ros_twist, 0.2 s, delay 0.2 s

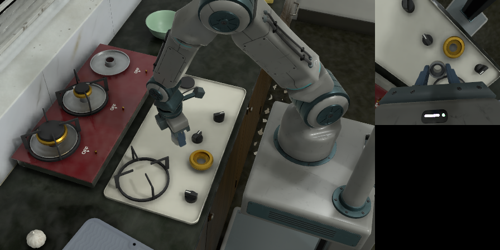R 405 39 88, -12 -13 -98, -74 68 0, 41. Camera 100 828 1067, 22 -64 -74, -94 -34 1

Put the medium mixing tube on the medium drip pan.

twist: {linear: {x: 0.224, y: -0.177, z: 0.049}, angular: {x: -0.02, y: 0.01, z: 0.76}}
gripper: {position: 0.031}
